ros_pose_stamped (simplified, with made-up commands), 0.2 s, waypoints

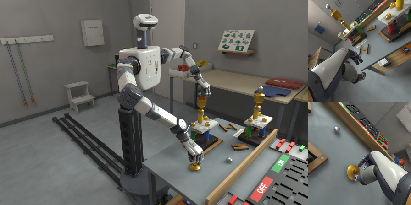R 572 -287 44, 0 0 -100, 99 -11 0, 17, tips 15 24 124, 15 69 125, 6 44 74, -10 40 66, -21 39 60. L 401 300 202, 0 0 -100, -97 26 0, 35, tips 15 -22 124, 24 -72 125, 6 -72 126, -10 -40 66, -21 -39 60. Base. Camera 870 -1145 775, -50 78 -38, 85 53 -3
right_pose: {position: {x: 0.5716, y: -0.2866, z: 0.0440}, orientation: {x: -0.746, y: -0.666, z: -0.001, w: 0.001}}
right_gripper: {position: 0.0172}
right_thumb: {thumb_x: 0.0149, thumb_y: 0.0242, thumb_z: 0.1245}
right_index: {index_x: 0.0153, index_y: 0.0691, index_z: 0.1250}
right_middle: {middle_x: 0.0063, middle_y: 0.0436, middle_z: 0.0741}
right_ring: {ring_x: -0.0098, ring_y: 0.0401, ring_z: 0.0660}
right_little: {little_x: -0.0209, little_y: 0.0390, little_z: 0.0596}
left_pose: {position: {x: 0.4015, y: 0.2998, z: 0.2021}, orientation: {x: -0.607, y: 0.794, z: -0.001, w: 0.001}}
left_gripper: {position: 0.0349}
left_thumb: {thumb_x: 0.0152, thumb_y: -0.0219, thumb_z: 0.1240}
left_index: {index_x: 0.0240, index_y: -0.0716, index_z: 0.1252}
left_middle: {middle_x: 0.0058, middle_y: -0.0720, middle_z: 0.1256}
left_ring: {ring_x: -0.0097, ring_y: -0.0398, ring_z: 0.0661}
left_little: {little_x: -0.0214, little_y: -0.0387, little_z: 0.0595}
base: {forward: 0.0000, left: 0.0000, turn_left: 0.000}

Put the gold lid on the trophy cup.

right_pose: {position: {x: 0.5716, y: -0.2866, z: 0.0320}, orientation: {x: -0.746, y: -0.666, z: -0.001, w: 0.000}}
right_gripper: {position: 0.0099}
right_thumb: {thumb_x: 0.0149, thumb_y: 0.0302, thumb_z: 0.1245}
right_index: {index_x: 0.0153, index_y: 0.0661, index_z: 0.1250}
right_middle: {middle_x: 0.0062, middle_y: 0.0436, middle_z: 0.0747}
right_little: {little_x: -0.0206, little_y: 0.0391, little_z: 0.0597}
left_gripper: {position: 0.0351}
left_thumb: {thumb_x: 0.0148, thumb_y: -0.0212, thumb_z: 0.1243}
left_index: {index_x: 0.0239, index_y: -0.0716, index_z: 0.1252}
left_middle: {middle_x: 0.0058, middle_y: -0.0720, middle_z: 0.1252}
left_ring: {ring_x: -0.0098, ring_y: -0.0399, ring_z: 0.0657}
left_little: {little_x: -0.0212, little_y: -0.0387, little_z: 0.0595}
base: {forward: 0.0001, left: -0.0001, turn_left: 0.000}
